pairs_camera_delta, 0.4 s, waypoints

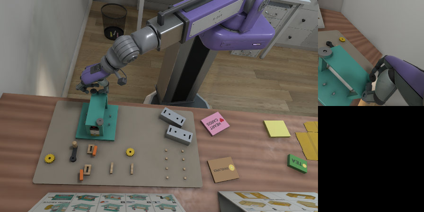R -241 -47 795, -16 56 81, -98 3 -22, 14, tips 17 24 104, 17 71 105, 7 34 80, -8 29 71, -18 31 63. Base. Camera 766, 18 -57 -81

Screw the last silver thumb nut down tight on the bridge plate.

position x=-2 y=+0 z=+0 rotation rx=+8.2 ry=-28.0 rz=-40.2 grip=+1 thumb thumb_x=+0 thumb_y=+0 thumb_z=+0 index index_x=+0 index_y=+0 index_z=+0 middle middle_x=-1 middle_y=+2 middle_z=+6 ring ring_x=-1 ring_y=+2 ring_z=+6 little little_x=+0 little_y=+1 little_z=+7 | base forward=+1 left=+0 turn_left=+0.0
